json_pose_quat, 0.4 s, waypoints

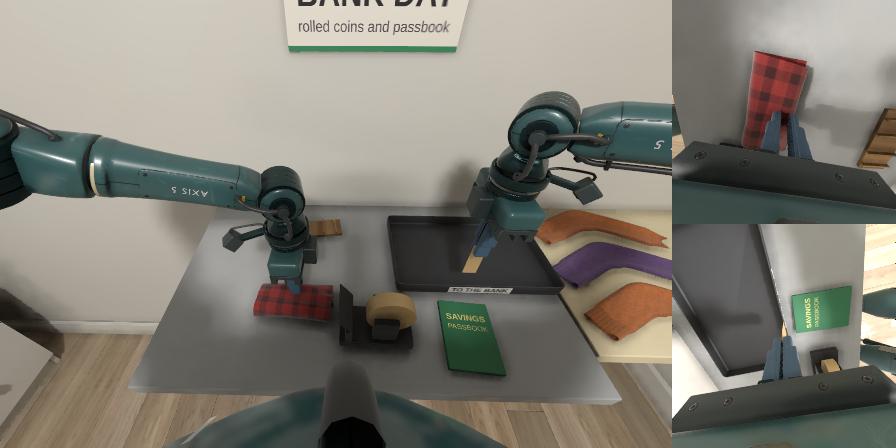R 432 -223 916, 0 -1 -100, -100 0 0, 1. L 418 90 818, -1 -1 -100, 100 -1 -1, 11. Base. Camera 111 3 1266, 73 3 -69, 4 -100 0
{"right": {"position": [0.432, -0.223, 0.916], "rotation": [0.003, 0.707, -0.707, 0.001], "gripper": 0.001}, "left": {"position": [0.418, 0.090, 0.818], "rotation": [0.003, -0.710, -0.704, 0.007], "gripper": 0.011}, "base": [0.000, 0.000, 0.000]}

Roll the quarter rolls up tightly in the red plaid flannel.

{"right": {"position": [0.432, -0.223, 0.917], "rotation": [0.003, 0.707, -0.707, 0.000], "gripper": 0.000}, "left": {"position": [0.442, 0.090, 0.830], "rotation": [0.003, -0.711, -0.703, 0.008], "gripper": 0.014}}
